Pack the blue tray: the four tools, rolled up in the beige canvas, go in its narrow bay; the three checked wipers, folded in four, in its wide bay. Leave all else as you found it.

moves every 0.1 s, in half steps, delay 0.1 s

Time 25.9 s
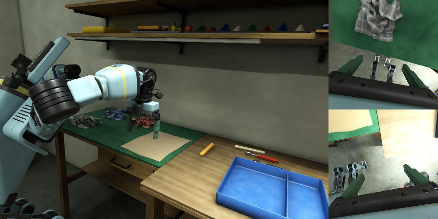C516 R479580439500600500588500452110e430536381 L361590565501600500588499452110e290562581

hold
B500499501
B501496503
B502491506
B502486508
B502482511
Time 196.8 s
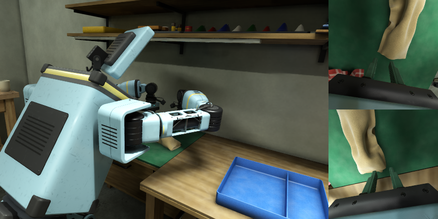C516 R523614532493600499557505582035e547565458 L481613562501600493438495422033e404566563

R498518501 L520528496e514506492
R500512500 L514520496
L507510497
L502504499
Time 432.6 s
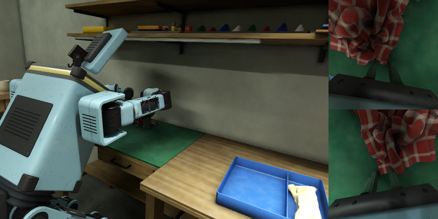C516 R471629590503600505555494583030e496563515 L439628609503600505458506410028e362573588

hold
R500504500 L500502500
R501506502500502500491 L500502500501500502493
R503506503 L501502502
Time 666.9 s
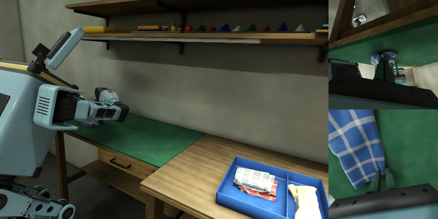C516 R388629598494600498560506580014e436588537 L343620632549562439586478546003e262581610

hold
R499506498
R499506498498500501496
R498506496
R497506497500500500497
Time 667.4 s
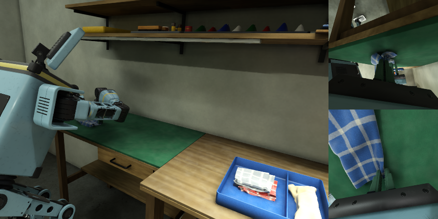C516 R388629597493600497560506580010e436588537 L342620632549562439586478546003e262581610

R496506495
hold
R498506496
hold
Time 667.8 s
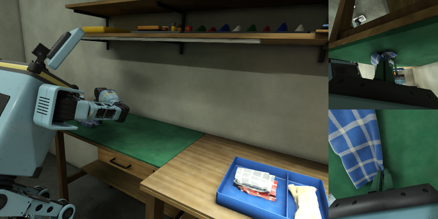C516 R388629597493600498560506580007e437588537 L343620632549562439586478546003e262581610

hold
hold
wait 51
R500490496500498500500 L499488498498494501500
R500470496503498501500 L497474493494486502500
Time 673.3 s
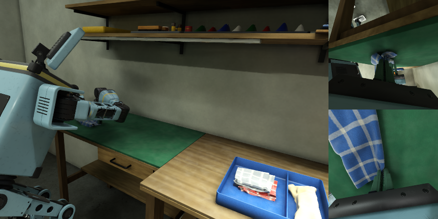C516 R388628596493600498560506580005e437588536 L343619632550561439585478548003e261581610

R500450496505496502495e519462499 L495462489493482503500
R501440493507496501500e523450497 L494458485491478504500e459478489
R503434492507496501500e518458497 L493454483491476504500
R501434491506496504500e519456494 L490452482491476504500
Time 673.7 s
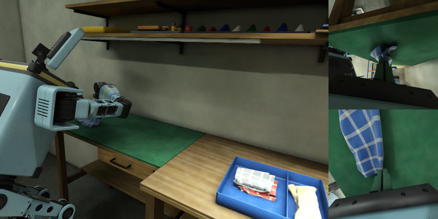C516 R388615595492600503557502582003e441580536 L341610629558560444577484562003e252576608

R499434487506496504500e519448494 L489450479489478505500
R498434486505494502500e515454494 L490448476490478502500
R495436483503494503500e509458496 L489448474489478500500
R494438481502494506500e512450493 L486450473489478500500
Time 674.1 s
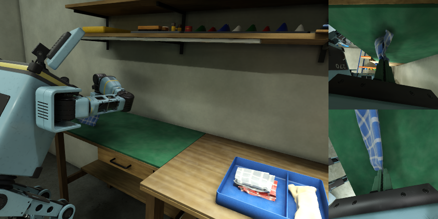C516 R388601592490599506554500584003e444569535 L339599623566557450565491575003e242572603

R494440481502494506500e511452491 L486450473489480500500
R492444482502494504500 L488452472492482501500
R494450485502494504500 L490458476492484501500
R495458487e504470494 L490466481494486500500
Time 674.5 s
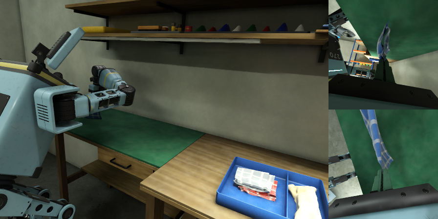C516 R386588588486599508550500587003e446561533 L336588617572554457553497584003e234569598

R498470490501496502500e507468491 L492474486496490500500
R497478493e505472491 L493480490496494500500
R498486496 L498488494496496500500
hold
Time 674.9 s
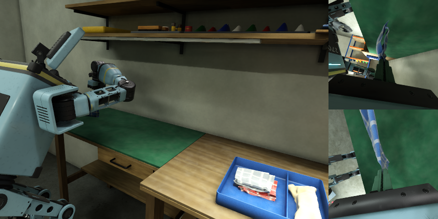C516 R386583586485599508548500588003e447555532 L335583615575553459548499587003e230567596

hold
hold
hold
hold
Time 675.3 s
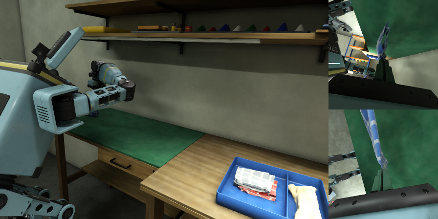C516 R386583586485599508548501588003e447555532 L335584615575552459548500587003e230567596

hold
hold
hold
hold
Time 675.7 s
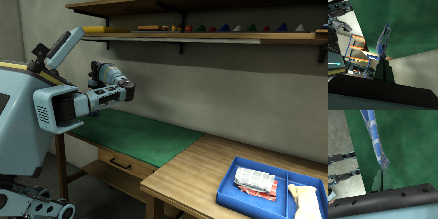C516 R386583586485599508548500588003e447555532 L335584615575552459548500587003e230567596

hold
hold
hold
hold
